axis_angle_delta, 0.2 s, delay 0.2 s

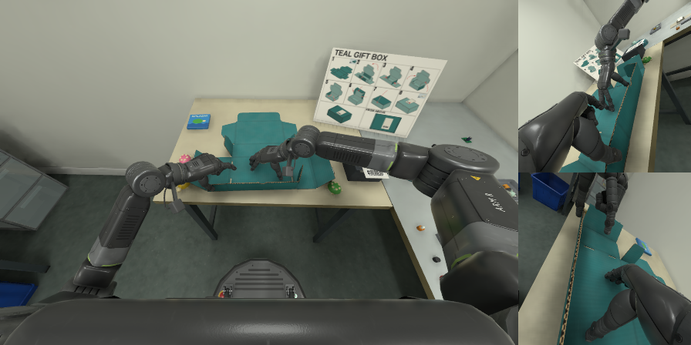R 469 -26 15, 1 2 -100, 39 92 2, 96, tips 15 -12 123, 21 104 125, 4 106 125, -13 107 122, -28 102 104. L 403 121 76, 24 -31 -92, -56 73 -39, 58, tips 16 3 124, 15 -96 125, 6 -43 74, -10 -40 66, -22 -39 60. Base. Head 0 52. Camera 89 0 556, 57 0 -82, 0 -100 0

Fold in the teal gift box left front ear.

right position: -0.1 -0.1 -0.7; rotation: -0.77 0.64 0.05 1.3; thumb: 0.0 0.0 0.0; index: 0.0 0.2 -0.1; middle: 0.0 0.2 0.1; ring: 0.0 0.0 0.0; little: -0.1 0.3 -0.2
left position: 4.1 0.3 -0.2; rotation: 0.00 0.01 1.00 8.3; gripper: 5.8; thumb: 0.0 0.0 0.0; index: 0.0 0.0 0.0; middle: 0.0 0.0 0.0; ring: 0.0 0.0 0.0; little: 0.0 0.0 0.0
base: 0.0 0.0 0.0
